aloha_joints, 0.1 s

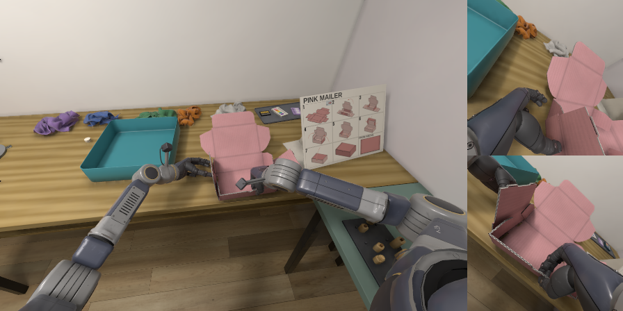R joints 54 66 -97 106 35 -68 56, 501 -170 41, 0 0 -100, 100 6 0, 0, tips 15 38 123, 22 51 125, 6 51 123, -10 43 56, -22 42 51. L joints 22 45 -54 58 80 -42 38, 636 -7 43, -8 -92 -38, -94 -6 32, 81, tips 16 1 124, 24 -95 126, 7 -95 125, -10 -40 66, -21 -39 59. Torso joints 537. Base. Head -10 43. Camera 112 -14 603, 71 -13 -69, -18 -98 0
[0.385, 0.789, -0.947, 1.006, 1.390, -0.738, 0.663, 0.84, 0.016, 0.001, 0.124, 0.024, -0.095, 0.126, 0.007, -0.095, 0.125, -0.010, -0.040, 0.066, -0.021, -0.039, 0.059, 0.947, 1.150, -1.693, 1.856, 0.613, -1.179, 0.981, 0.00, 0.015, 0.038, 0.123, 0.022, 0.051, 0.125, 0.006, 0.051, 0.123, -0.010, 0.043, 0.056, -0.022, 0.042, 0.051, 0.537, 0.000, 0.000, 0.000, -0.181, 0.758]

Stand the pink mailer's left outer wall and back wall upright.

[0.382, 0.791, -0.948, 1.003, 1.387, -0.737, 0.668, 0.84, 0.016, 0.000, 0.124, 0.024, -0.096, 0.126, 0.007, -0.096, 0.125, -0.010, -0.040, 0.066, -0.021, -0.039, 0.059, 0.945, 1.140, -1.707, 1.838, 0.616, -1.172, 0.975, 0.00, 0.021, 0.073, 0.103, 0.019, 0.032, 0.115, 0.004, 0.035, 0.114, -0.010, 0.042, 0.056, -0.022, 0.042, 0.051, 0.536, 0.000, 0.000, 0.000, -0.182, 0.758]
